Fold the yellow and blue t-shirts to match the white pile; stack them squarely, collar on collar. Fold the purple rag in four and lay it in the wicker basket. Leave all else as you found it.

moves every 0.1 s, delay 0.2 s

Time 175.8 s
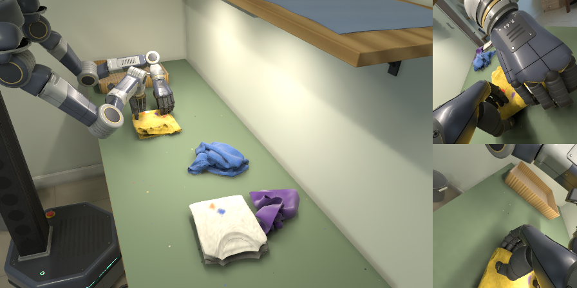C535 R414694589503600491469510594032t515523624i521570626m504570625r487571622l472572609e411649494 L441694600504600491461510591033t515477624i521430625m504430625r488429622l472427610e358658619

hold
Rt501499500 Li501500500
Rt500505500i500494500m500495500r500495500l500495500 L499502499501499500500t500495500i500507500m500505500r500506500l500504500
L499502498
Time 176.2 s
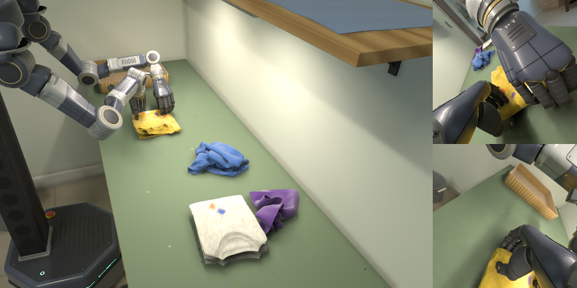C535 R414694589503600491469509594032t515523624i521570626m504570625r487571622l472572609e411649494 L441694600504600491461510591033t515477624i521430626m503430625r488429622l472427610e358658619

R500501498501500501500i500494500m500495500r500495500l500495500 L500502498501500501500t500495500i500507499m501505500r500506500l500505500
R500501497t500505500i500494500m500495500r500495500l500495500 L500502498502500501500t500496500i500509499m501505500r500506500l500505500
R500502497502500501500t500505500i500494500m500495500r500495500l500495500 L500502498502500501500t500496500m500505500r500506500l500506500
R500502497t500505500i500494500m500495500r500495500l501495500 L500502497t499496500m500505500r500506500l500506500
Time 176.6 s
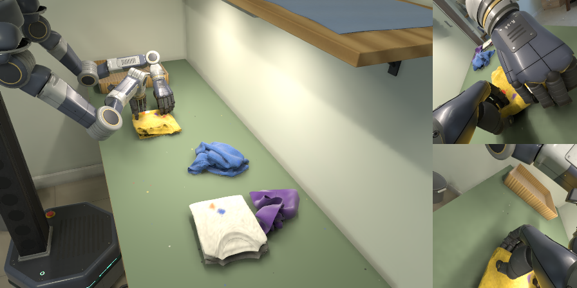C535 R414694588503600492469508595022t515527625i521563626m504564625r487565622l472566609e411649493 L442694600504600492460508591022t516472624i521436626m504435625r488437622l472433610e358658619

R500502497t500506500i500493500m500495500r500495500l501495500 L499503498502500501500t499496500i500501499m500506500r500506500l500506500
R500502497501499500500t500506500i500493500m500494500r500494500l500495500 L499503498t500495500m500506500r500506500l501506500
R500502497t500507499i500492499m500494499r500494500l500495500 L500503498501500501500t500495500m500506500r500506500l501506500
R500502497501500501500t500508499i500491498m500494499r500494500l500495500 L500503498501500501500t500495500m500507499r500506500l500506499
